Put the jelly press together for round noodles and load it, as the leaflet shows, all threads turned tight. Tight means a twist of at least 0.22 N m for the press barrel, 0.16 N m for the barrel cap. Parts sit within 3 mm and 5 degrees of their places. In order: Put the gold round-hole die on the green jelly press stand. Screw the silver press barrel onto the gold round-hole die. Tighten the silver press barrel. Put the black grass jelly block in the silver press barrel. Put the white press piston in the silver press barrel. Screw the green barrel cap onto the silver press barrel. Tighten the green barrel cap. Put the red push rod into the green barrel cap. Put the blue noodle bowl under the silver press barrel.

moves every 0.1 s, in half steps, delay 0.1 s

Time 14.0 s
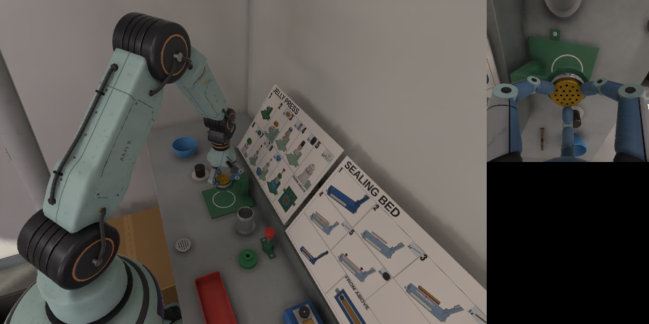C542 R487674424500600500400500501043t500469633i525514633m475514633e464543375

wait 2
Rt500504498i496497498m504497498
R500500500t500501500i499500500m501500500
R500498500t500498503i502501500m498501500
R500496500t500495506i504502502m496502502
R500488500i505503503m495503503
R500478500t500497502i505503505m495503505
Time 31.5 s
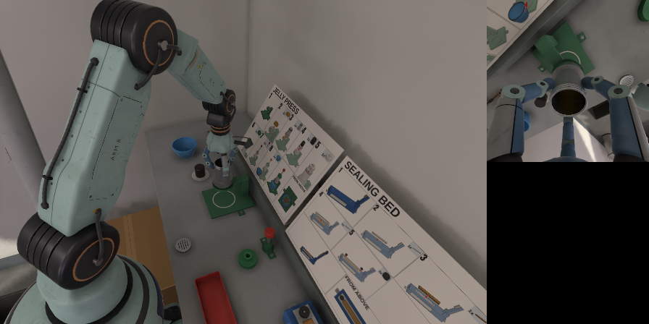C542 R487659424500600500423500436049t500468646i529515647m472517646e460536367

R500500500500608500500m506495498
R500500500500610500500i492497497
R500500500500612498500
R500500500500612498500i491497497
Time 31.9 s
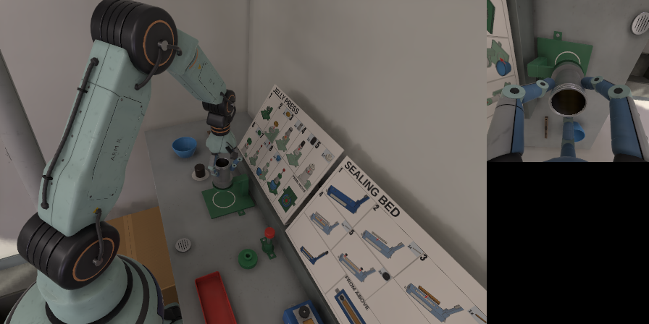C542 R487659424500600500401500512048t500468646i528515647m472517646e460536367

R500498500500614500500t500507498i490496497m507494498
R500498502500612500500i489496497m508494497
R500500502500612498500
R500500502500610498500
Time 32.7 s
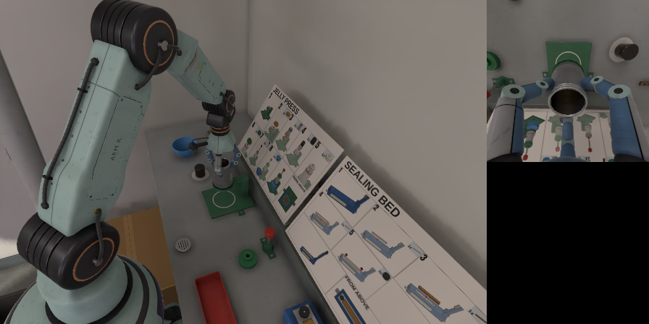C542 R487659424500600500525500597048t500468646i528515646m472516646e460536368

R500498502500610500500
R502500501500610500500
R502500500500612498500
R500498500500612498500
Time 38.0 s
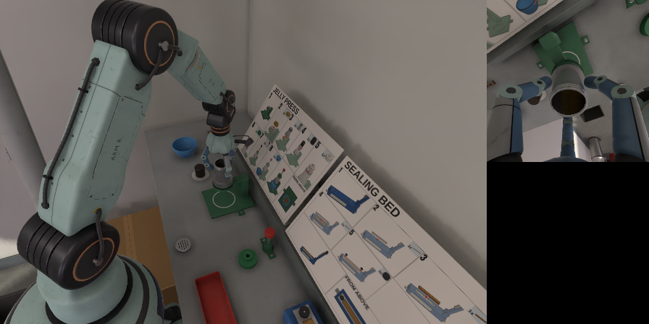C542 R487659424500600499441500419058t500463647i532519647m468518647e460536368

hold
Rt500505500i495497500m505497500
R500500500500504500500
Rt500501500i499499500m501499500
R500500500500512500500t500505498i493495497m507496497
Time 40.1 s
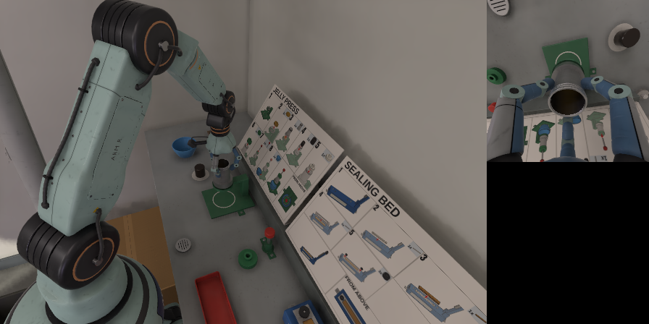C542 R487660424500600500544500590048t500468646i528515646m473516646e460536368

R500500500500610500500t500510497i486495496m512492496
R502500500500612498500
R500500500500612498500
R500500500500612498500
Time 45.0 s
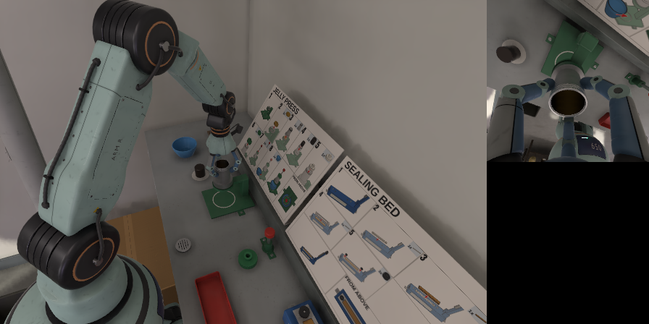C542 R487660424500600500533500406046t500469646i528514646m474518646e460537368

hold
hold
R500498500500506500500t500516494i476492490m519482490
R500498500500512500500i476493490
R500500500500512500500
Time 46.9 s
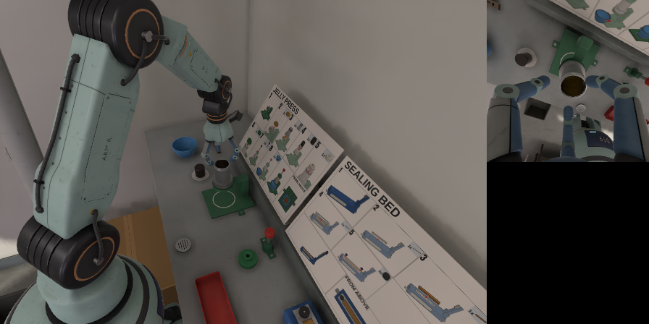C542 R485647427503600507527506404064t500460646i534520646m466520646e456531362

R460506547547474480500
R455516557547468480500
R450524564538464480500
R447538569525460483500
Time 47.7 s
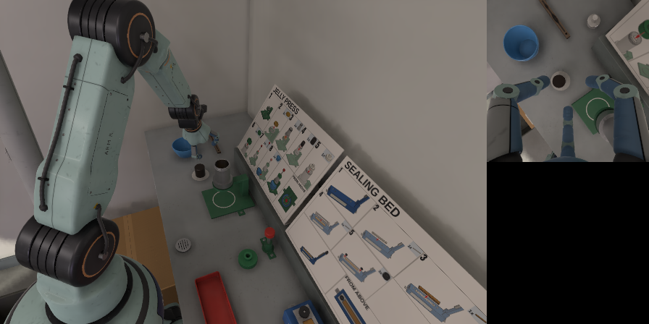C542 R466660454508591540573522436064t500460646i534520646m465520646e450535371

R484562525449474503500
R488564517452480504500
R493564512460488504500
R498552507476494502500
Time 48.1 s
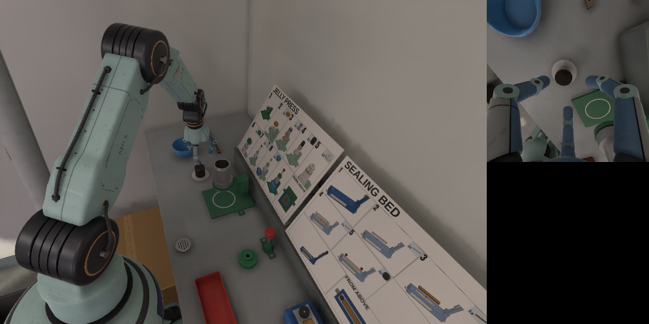C542 R463674458501600506584503446064t500460646i534520646m465520646e451551388

R500536502
R500518500
hold
R500500500
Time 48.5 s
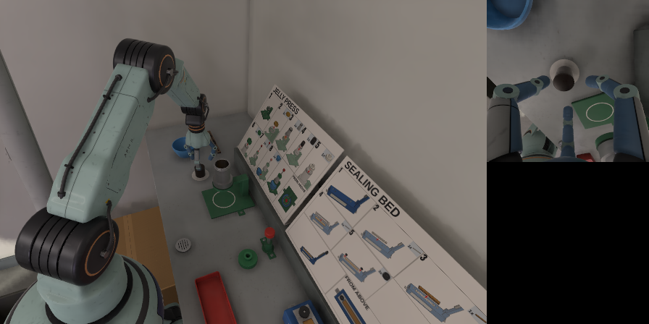C542 R462681458500600499585499447064t500460646i534520646m465520646e451560395

hold
R500502500500498500500t500504500i496498500m504497500
R496510501
R492520502500498502500
R490530502t500502500i496498499m504498499
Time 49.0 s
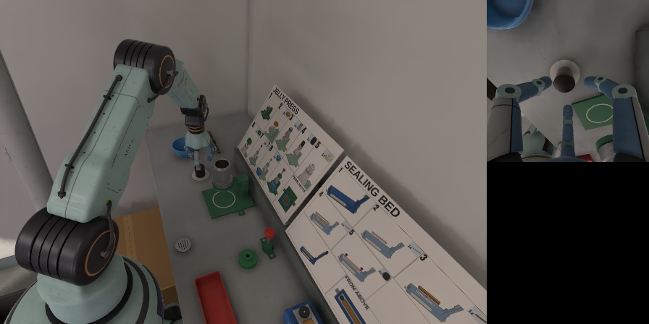C542 R462682458500600500585500448057t500463646i531518646m468518646e451560395

R494534501t500509498i489493497m511494497
R496526501t500502500i497498500m503498500
R498518500t500507499i492495498m508495498
R500508500t500496502i506503502m494503502
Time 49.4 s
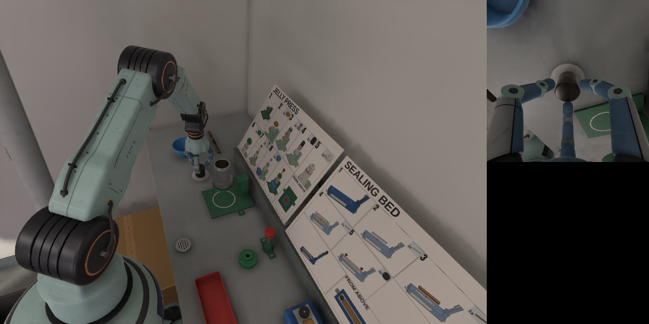C542 R461688459499600500586500448044t500468645i525514645m475515645e451564397

hold
Ri507504502m493504502
Rt500498500i503502501m497502501
Rt500506500i496498500m504498500
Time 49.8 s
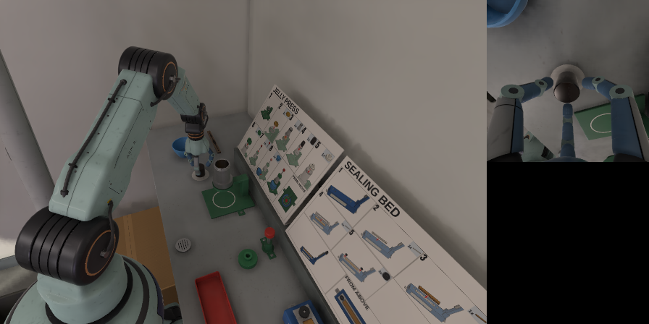C542 R461689458499600500586500448053t500465647i530517646m470517647e451565398

Rt500506500i491495500
R499500502i495498500m505497500
Rt500506500i496498500m505497500
Ri497498500m505498500
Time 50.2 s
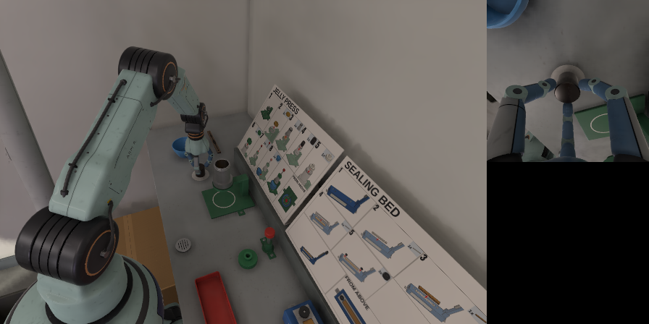C542 R461689459499600500586500448042t500471647i524514647m474515647e451565398

Rt500502499i497498499m503499499
R500498500t500504498i493495497m506496497
R500484500t500505498i492495497m507496497
R500466498502498500500t500506498m507496497
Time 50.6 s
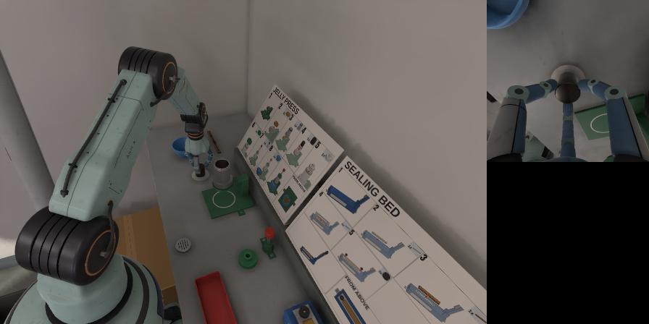C542 R461689459499600500586500448038t500473647i523513646m477514646e451565398

R503442495502492500500
R506420490500484500500t500506498
R514404482500474500500m506496498
R524396471500464500500
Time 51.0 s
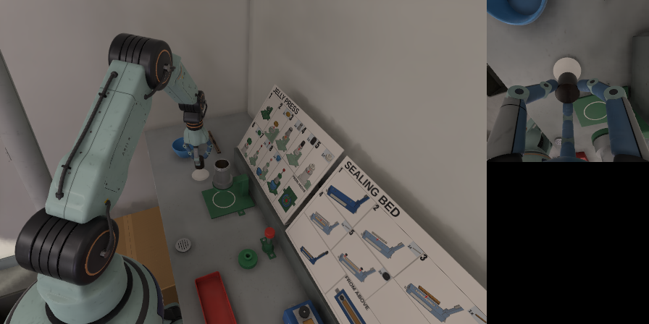C542 R461674457500600501590500456036t500474646i522512646m477513646e450557393

R533398459498458500500
R541404448498456500500
R548416438498456500500
R553424433498456500500
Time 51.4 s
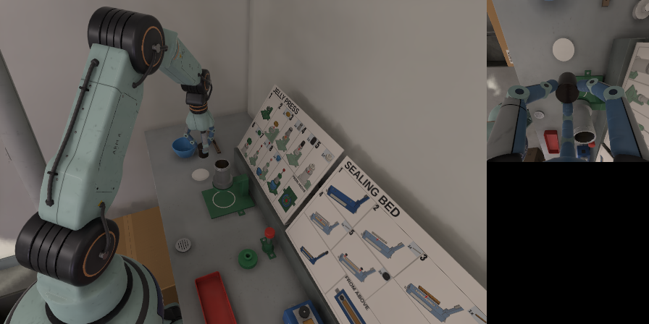C542 R469653448500600501599500486036t500474646i521512646m477513646e451542379

R556428428498462500500
R555436430498470500500
R550444438500478500500
R544456446500488498500i494498498m507495498
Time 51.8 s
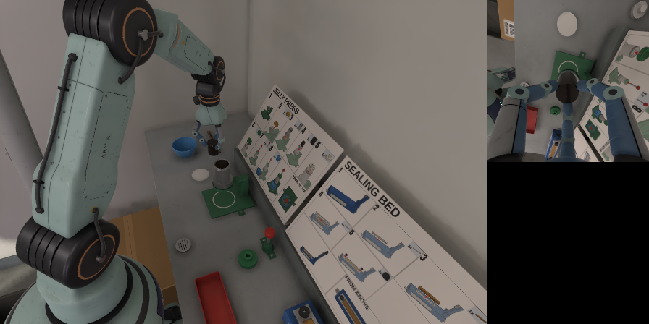C542 R481638432500600501599500513035t500474646i521512646m477513646e453531364

R531472461
R521486476498502500500
R509500487
R503506495
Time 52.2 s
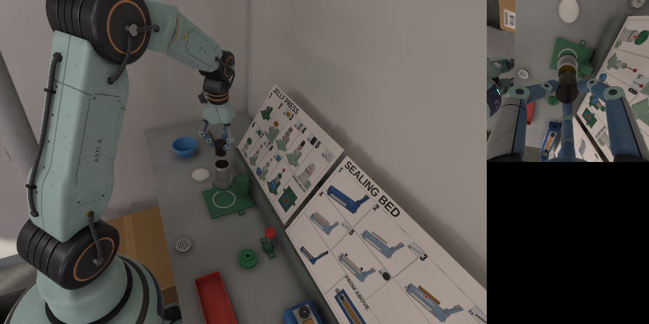C542 R487632424500600501599500515035t500474646i521512646m477513647e453527356

R500506500
hold
R500502500
hold
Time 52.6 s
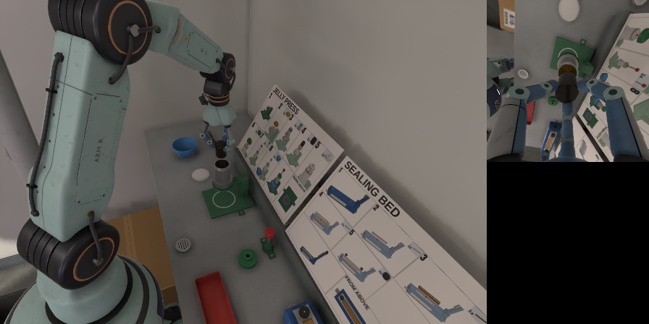C542 R487633424500600501599500515035t500474646i521512646m477512647e454527356

hold
hold
R500514502
R499530504
R499540504
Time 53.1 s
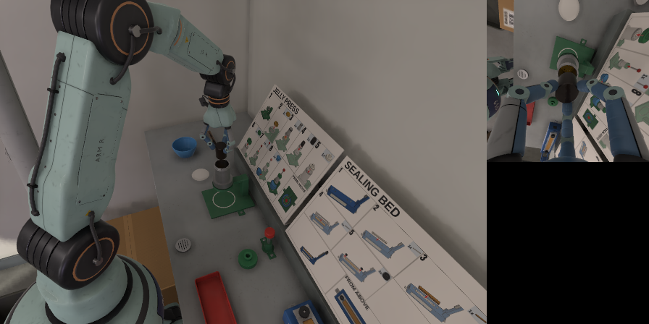C542 R487636424500600500599500515035t500474646i521512646m477512646e454528357

R500542502
R500534500
R500524500m507497498
R500524500
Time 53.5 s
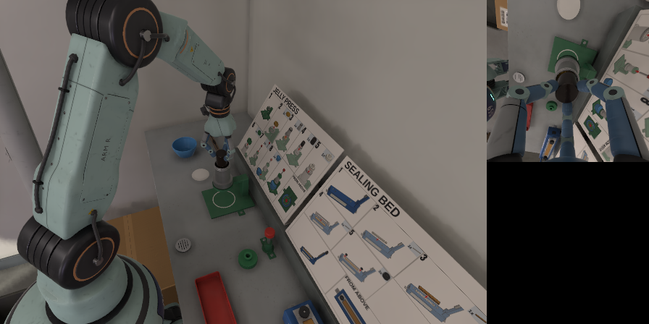C542 R487644425500600501599500515035t500475646i521513646m477512646e456530361

R500526500
R500526500
R500522500
R500512500
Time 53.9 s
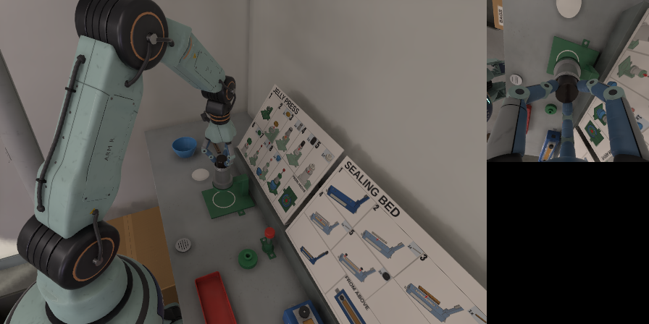C542 R487650425500600500599500515035t500475646i521513646m477513647e457532363

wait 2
Rt500503499i495498498m505498498
Rt500501500i498499500m502499500
R500498500t500499500i501501500m499500500
R500496500t500497500i503502500m497501500
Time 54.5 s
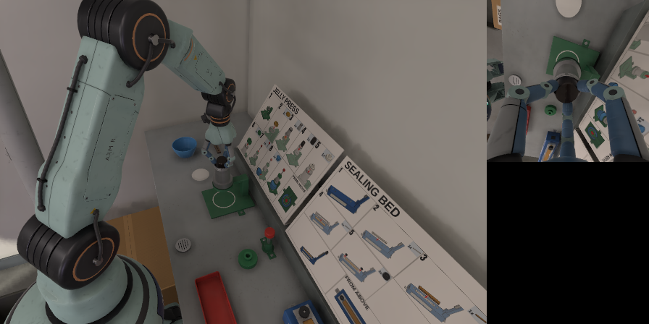C542 R487650425500600501599500515036t500474646i521513647m476513647e458533364

R500490502t500495500i504503500m496502500
R500486508t500492500i508504500m494504500
R505492528500500498500t500494500i506503500
R511498553499502496500m497502500
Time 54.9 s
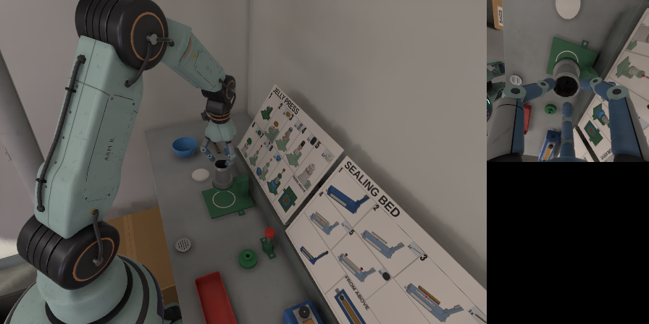C542 R487648426500600501599500515048t500467647i527516647m472516647e457532363

R516502579500506492500
R519502600502510485500i501500500
R520502611503516481500
R521500614504522476500
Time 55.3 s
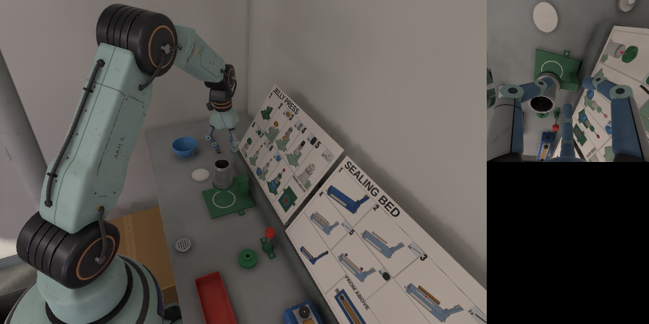C542 R491648445508600500599492509053t500466646i529517646m470517647e458540373

R521500616507528471500
R518502613511532468500
R516502603510536467500
R516502597510538467500
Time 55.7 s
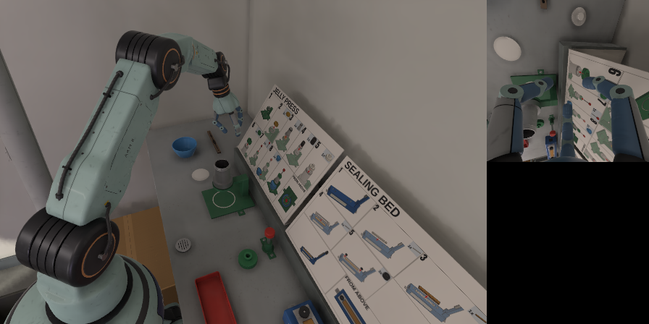C542 R496648469528596501595472487053t500465646i530517646m470517647e456555389

R516506589512540466500
R515512583518542465500
R514524579530534465500
R513538577541524467500
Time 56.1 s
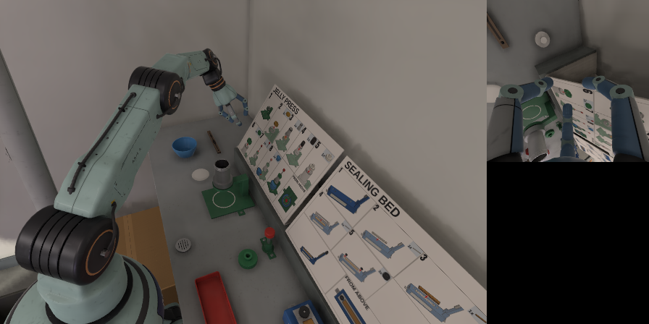C542 R500650488550587498577454456053t500465646i530517646m470517647e451579404

R513558569542518471500
R510576557540512478500
R508590539533506483500
R503592520526502489500
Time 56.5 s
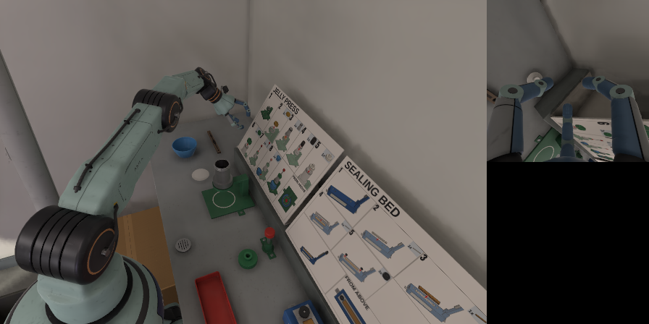C542 R503663502566574514562457434053t500465646i530517646m470517647e447596409

R502590508517498496500
R502584501511496501500
R502564500
R500542500502498501500
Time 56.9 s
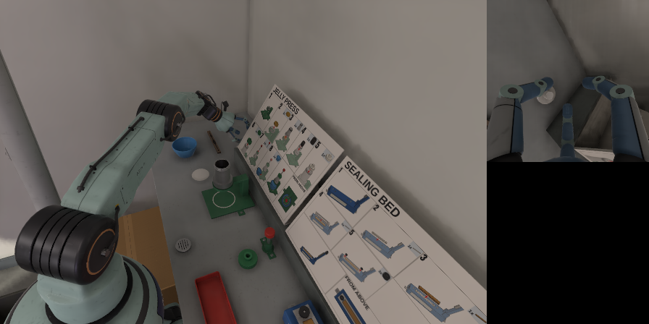C542 R504681504567571522561464430053t500465646i530517646m470517647e447604410

R498524500502498501500
R500510500
R500504500
R500502500
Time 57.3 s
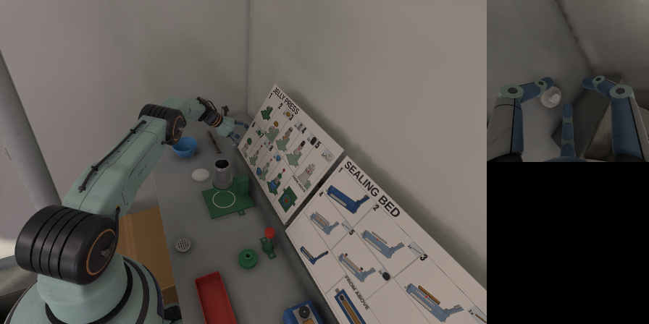C542 R504686504567571523562465430053t500465646i530517646m470517647e447607410

hold
hold
R500510492t500505500i496498500m506497499
R499522486
R499524490i496498500
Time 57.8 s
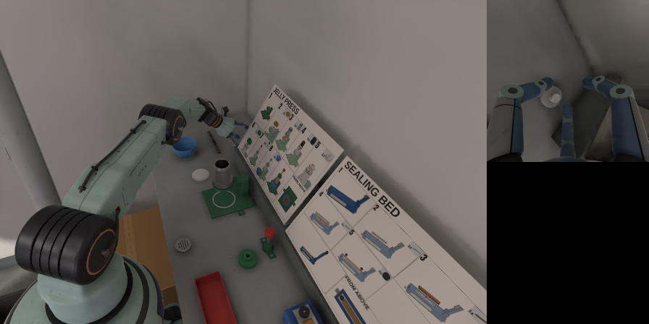C542 R503687503567571523562465430051t500466646i529517646m471516647e448607410

R501522496t500504500i496498500m504498500
R501518498t500504500i496498500
R500512498t500502499i497498499m503499499
R500504500500498500500t500505499i493496498m507496498
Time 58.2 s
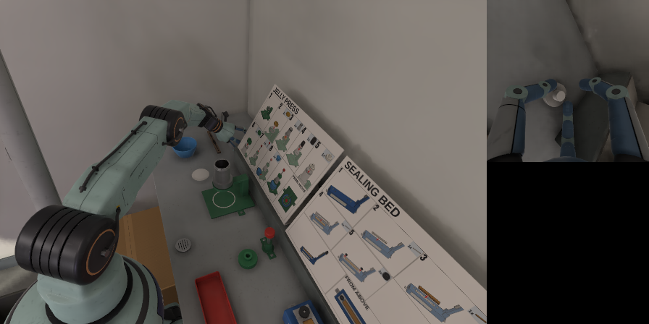C542 R503692501567571523562465430039t500473646i524514646m476513646e448608410

Rt500501500i498499500m502499500
R500500500t500504499i495497498m505497498
Rt500499501i502501501m497502501
hold
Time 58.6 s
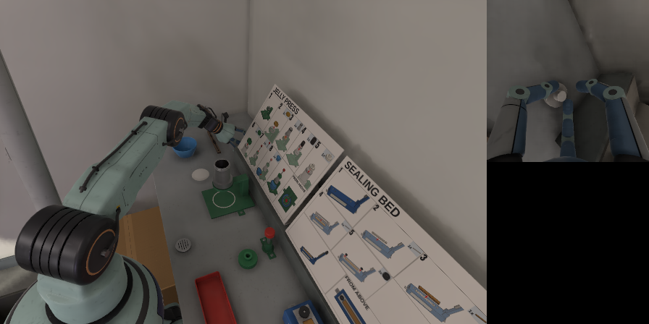C542 R503692501567571524563465431029t500476645i519511645m481511645e448608410

hold
R500502500500502500500t500510500i492495501m508495501
R500502498t500503499i497498499m503498499
R498502499t500503500i497498500m503498500
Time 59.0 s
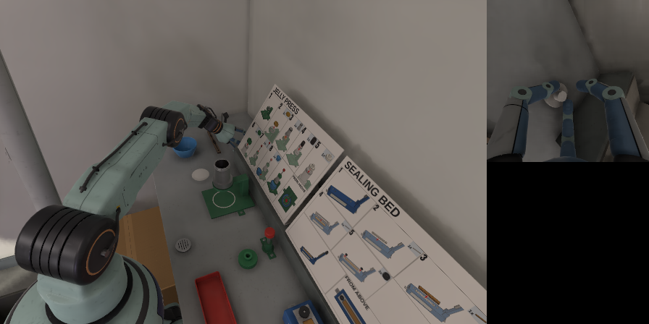C542 R503693501567571523562465430026t500480647i518511647m481511647e448609410

R498500499t500504500i496498500m504498500
R498502499t500504501i497498501m503498501
R500498500t500505500i496498500m504498500
R500484500t500501499i498499499m503498499
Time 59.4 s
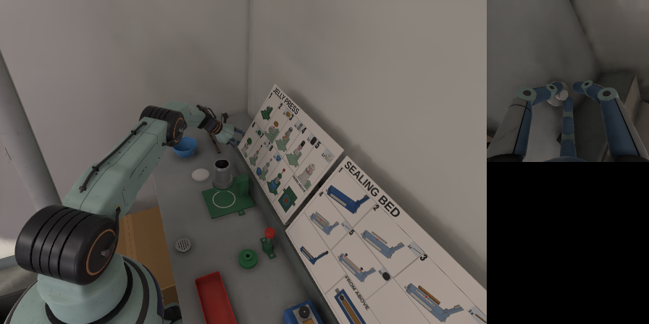C542 R503693501567571523562465430019t500482647i515508647m484510647e448609410

R500464500498500499500t500505497i495497497m507495496
R498438500492498500500t500507496i491495495m510493494
R500418500484496504500t500508496
R501404498476488510500t500508497i494497497m509492495
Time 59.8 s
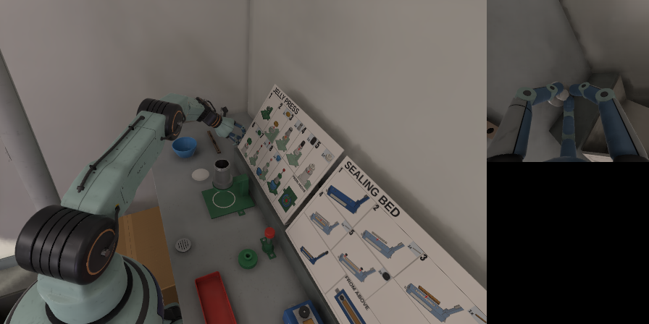C542 R503683501566572521563462432012t500484646i508505643m487510646e448603410

R500400494471480518500t500508497
R500402484470472526500m507490495
R499412473469464533500
R499428465470458536500
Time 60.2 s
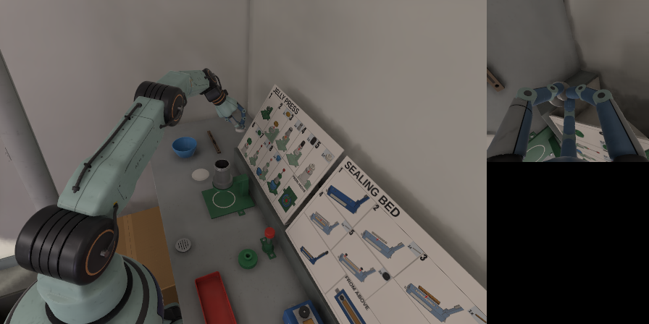C542 R502662498552584515579460453009t500484646i504503641m488510646e450589407

R497438457472454538500m506489495
R498448451479450540500
R499458447487448540500
R498464445500446539500
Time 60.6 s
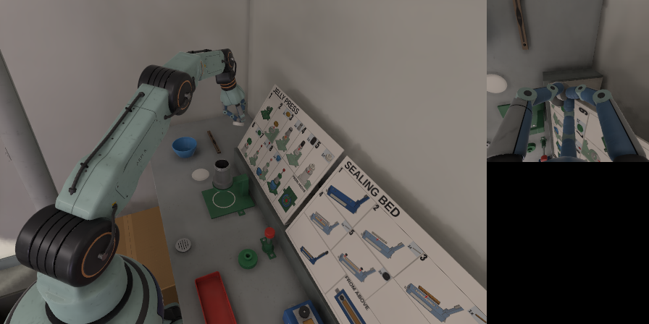C542 R501650489522597513597479491009t500484646i504503641m488510646e458577401

R496472443509446535500
R495478439519450528500m505489495
R495482433529454524500
R494482429532458519500
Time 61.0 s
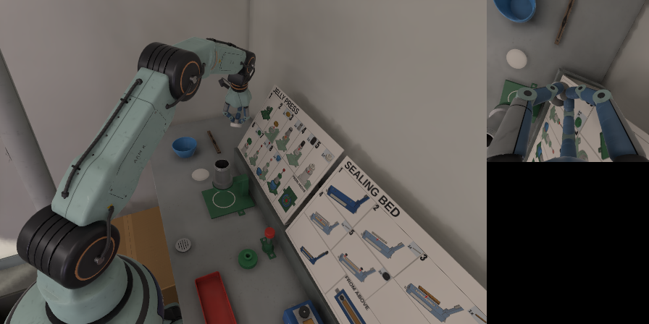C542 R499644477493597525596500529009t500484646i504503641m487510646e466560389

R494482427533460516500
R493482425534466512500
R493480421536470505500
R490480418537476499500
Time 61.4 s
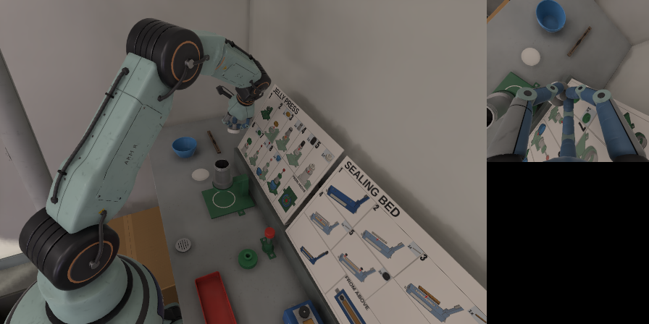C542 R496639461475586544584497555009t500484646i504503641m486509646e469545373

R489478416536482495500
R488478410532488490500
R487478408528492487500
R486480411521496484500
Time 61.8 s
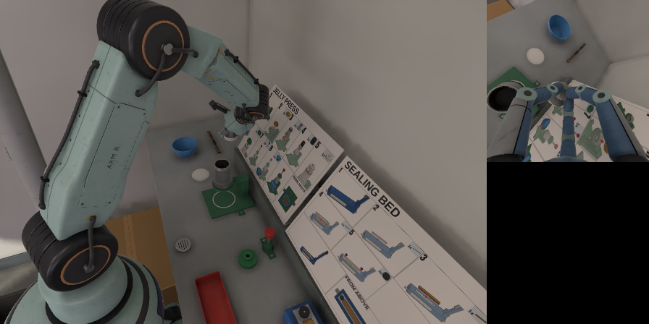C542 R494634443473574562576476561009t500484646i504503641m486509646e467533357

R486484421513500486500
R490492443506504490500t501509496m506489496
R493500465499504496500
R496506484
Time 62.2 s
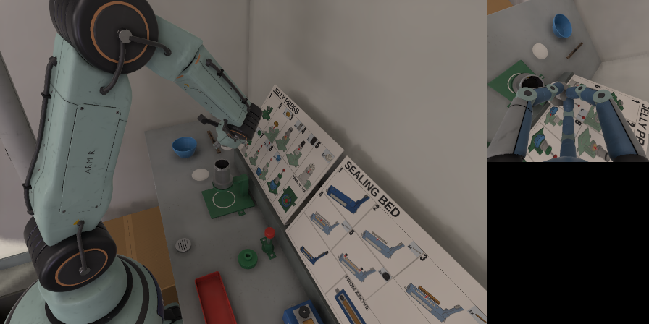C542 R491631428481570569574464557009t500484646i504503641m486509646e459525344

R499508496
R502508500
hold
R500502500
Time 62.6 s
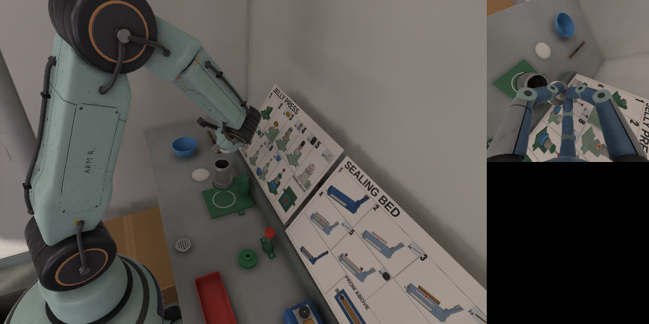C542 R491633427481571568574465557009t500484646i504503641m485509647e459525344

hold
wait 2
R490514494
R483532490
R481548490
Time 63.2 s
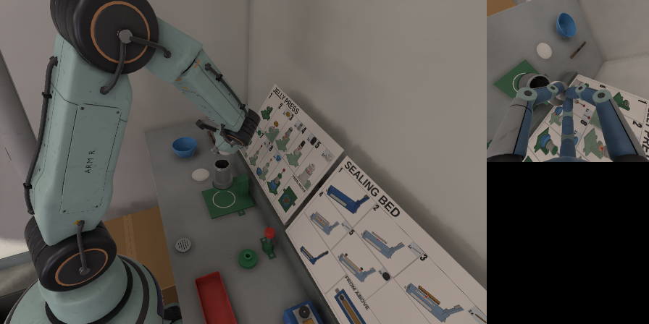C542 R490635426481571568574465557009t500484646i504503641m485509647e460525344

R483558490
R488550493
R495534497
R500526500m509490494
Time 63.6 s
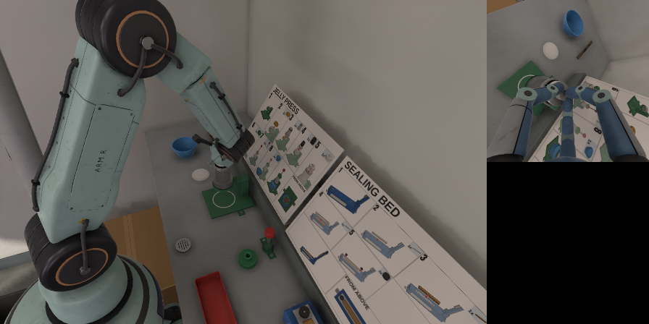C542 R487646424481571568574465557009t500484646i504503641m485509647e464528348

R500520500
R500512500
R500504500500502498500
hold
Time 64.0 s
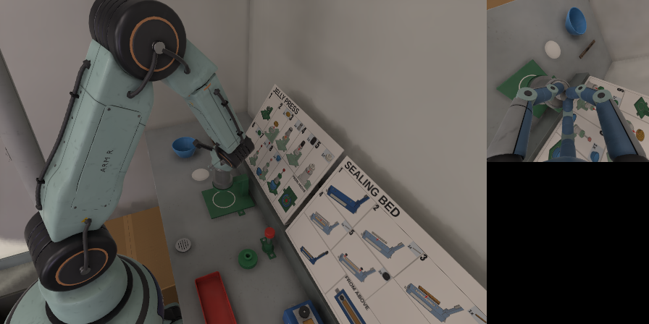C542 R487649424481571568574465557009t500484646i504503641m485509646e467530351

R500498500500500500500
hold
hold
Rt500506497m507493496
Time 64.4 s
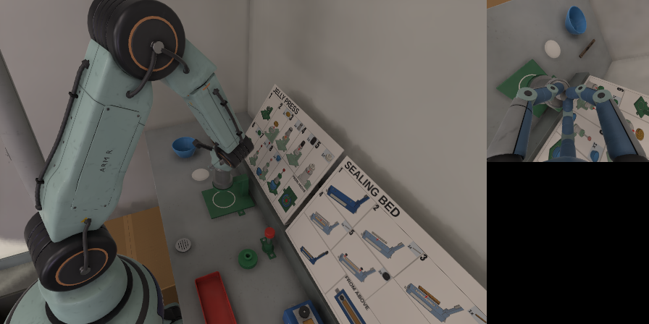C542 R487649424481571568574465557009t500484646i504503641m485509646e466530351

R500498500t500502499m502497499
Rt500499500i501501500m499500500
R500496500t500497500i503502500m497501500
R501486498504500501500t500495500i505503501m496502500
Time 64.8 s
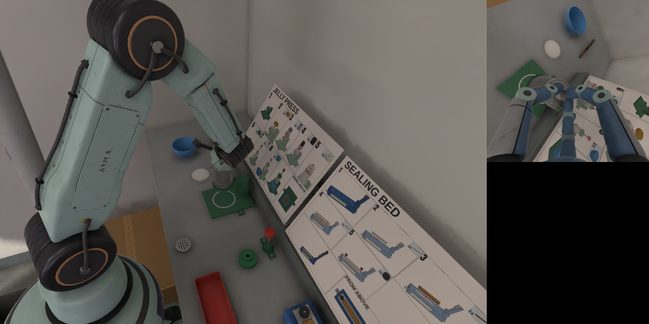C542 R487649424481571568574465557012t500483646i504503641m484510647e466530350

R502480491506500500500t500483500i519511504m485508500
R510486473500494492500t500474500i529516505m478513500
R515498455494486483500t500479500i527515504m482510500
R520516441485474473500
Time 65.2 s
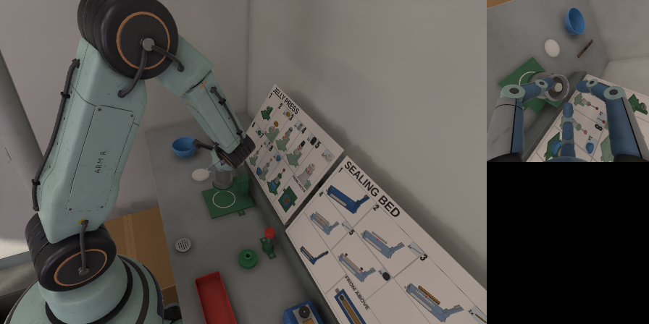C542 R488646420482571568571461559054t500462647i525515646m468519647e465528348

R525530436479464466500i509505500
R525536436478458462500i504502500
R524538440476454463500
R521538443477448465500
